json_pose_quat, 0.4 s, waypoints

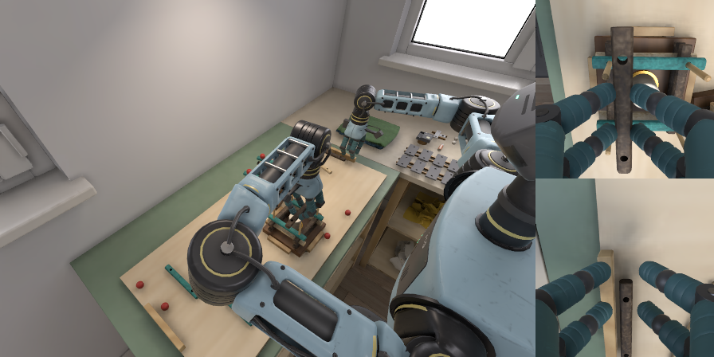R 440 -428 69, 0 0 -100, 0 100 0, 20, tips 19 -18 131, 19 19 131, -19 18 131, -19 -18 131. L 391 -5 154, 0 0 -100, 100 0 0, 8, tips 18 11 130, 19 -14 131, -19 -13 130, -19 12 131. Base. Camera 174 390 681, 47 -56 -69, -77 -64 -1
{"right": {"position": [0.440, -0.428, 0.069], "rotation": [0.001, 0.000, 1.000, 0.001], "gripper": 0.020, "thumb": [0.019, -0.018, 0.131], "index": [0.019, 0.019, 0.131], "middle": [-0.019, 0.018, 0.131], "ring": [-0.019, -0.018, 0.131]}, "left": {"position": [0.391, -0.005, 0.154], "rotation": [0.002, 0.707, 0.708, -0.001], "gripper": 0.008, "thumb": [0.018, 0.011, 0.130], "index": [0.019, -0.014, 0.131], "middle": [-0.019, -0.013, 0.130], "ring": [-0.019, 0.012, 0.131]}, "base": [0.000, 0.000, 0.000]}

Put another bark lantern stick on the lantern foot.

{"right": {"position": [0.420, -0.445, 0.034], "rotation": [0.001, 0.000, 1.000, 0.002], "middle": [-0.019, 0.018, 0.132]}, "left": {"position": [0.375, -0.026, 0.146], "rotation": [0.001, 0.718, 0.696, 0.000], "gripper": 0.000, "thumb": [0.019, 0.000, 0.125], "index": [0.019, 0.007, 0.122], "middle": [-0.019, 0.005, 0.122], "ring": [-0.019, -0.007, 0.122]}}
